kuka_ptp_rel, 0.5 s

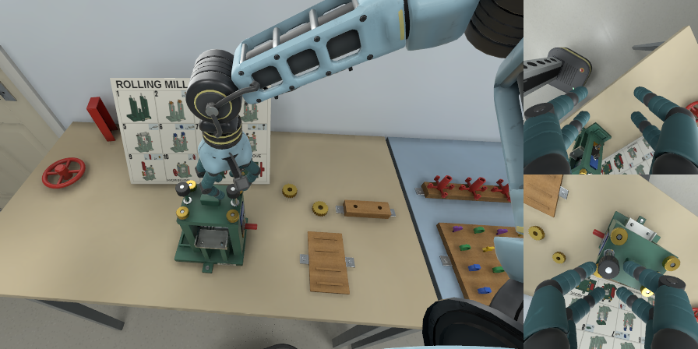R joints 127 18 -125 106 -64 61 155, 433 -41 1082, 8 1 -100, -13 99 0, 32, tips 18 -25 130, 19 23 131, -19 15 128, -19 -15 128. L joints 120 99 -104 125 -84 105 58, 335 399 1128, -1 -1 -100, 87 50 -1, 56, tips 19 36 131, 19 -36 131, -19 -36 131, -19 36 131. Torso joints 792. Base. Camera 126 -19 1486, 60 -17 -78, -28 -96 0

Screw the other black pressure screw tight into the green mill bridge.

R: PTP_REL {A1 -5.14, A2 3.36, A3 5.22, A4 0.11, A5 -3.08, A6 2.14, A7 -35.06}
R: GRIP(32.3)
R: SET_thumb({thumb_x 0.0, thumb_y 3.6, thumb_z 1.1})
R: SET_middle({middle_x 0.0, middle_y 2.9, middle_z 1.8})
R: SET_ring({ring_x 0.0, ring_y -3.5, ring_z 1.8})
L: PTP_REL {A1 0.01, A2 -0.08, A3 0.00, A4 0.01, A5 0.03, A6 0.00, A7 0.09}
L: GRIP(56.4)
